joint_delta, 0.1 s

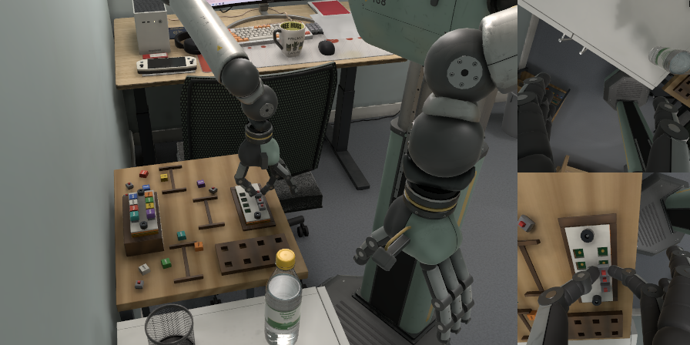R joints 70 44 -114 123 -64 -33 13, 310 -191 863, 0 0 -100, -89 46 0, 10, tips 0 -15 145, 23 83 143, 0 13 147, -23 82 143. L joints -51 133 38 114 -61 15 -120, 484 309 1095, 0 0 -100, 0 -100 0, 126, tips 0 76 145, 23 -74 147, 0 -74 147, -23 -74 147. Torso joints 872. Camera 935 525 1629, -53 -60 -60, -76 65 1

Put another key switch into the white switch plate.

R489500498487515494483490t500505498i500500500m500492497r500500500
